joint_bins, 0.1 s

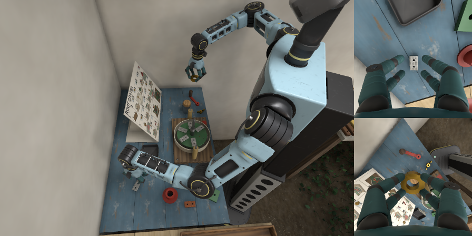R joints 89 58 -106 110 83 -74 -114, 439 -238 221, 0 0 -100, -98 22 0, 29, tips 19 -23 130, 19 22 129, -19 22 130, -19 -24 130. L joints 19 26 -10 69 28 -86 1, 483 367 46, 0 0 -100, -100 -4 0, 33, tips 19 25 131, 19 -25 131, -19 -25 131, -19 25 131. Torso joints 876. Base. Camera 179 603 959, 24 -56 -79, -91 -42 2

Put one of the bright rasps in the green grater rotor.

128 128 128 128 128 128 128 34 128 128 128 128 128 128 128 128 128 128 128 128 130 127 128 118 128 135 124 76 128 128 128 128 128 128 128 128 128 128 128 128 128 128 128 128
